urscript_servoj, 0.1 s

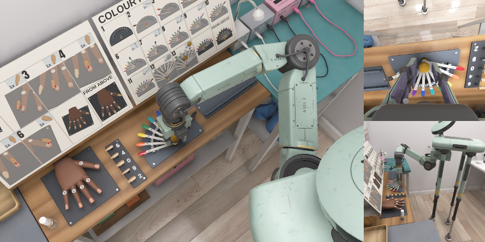R joints 22 108 -76 125 -67 91 89, 486 260 65, 0 0 -100, -29 96 0, 36. Torso joints 552. Base. Camera 109 338 1048, 40 -10 -91, -24 -97 1
servoj([0.3806, 1.8878, -1.3178, 2.1830, -1.1644, 1.5863, 1.5473])
rq_move(178)
set_torso([0.552])
set_base([0.000, 0.000, 0.0000])

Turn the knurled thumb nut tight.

servoj([0.3812, 1.8935, -1.3061, 2.1767, -1.1533, 1.5941, 1.5405])
rq_move(93)
set_base([0.000, 0.000, -0.0001])
